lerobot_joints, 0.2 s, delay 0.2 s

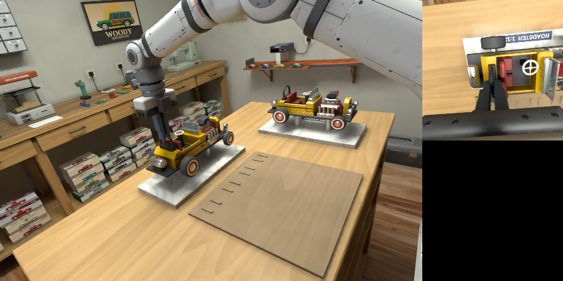R joints 0 53 56 1 71 0, 764 9 177, 0 1 -100, 0 -100 -1, 6. Torso joints 543. Camera 213 403 451, 62 -66 -43, -77 -62 -15
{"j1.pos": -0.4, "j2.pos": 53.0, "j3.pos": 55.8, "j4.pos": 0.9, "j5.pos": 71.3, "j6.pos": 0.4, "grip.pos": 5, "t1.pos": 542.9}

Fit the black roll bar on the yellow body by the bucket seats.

{"j1.pos": -0.5, "j2.pos": 52.8, "j3.pos": 56.2, "j4.pos": 0.8, "j5.pos": 71.0, "j6.pos": 0.4, "grip.pos": 14, "t1.pos": 542.5}
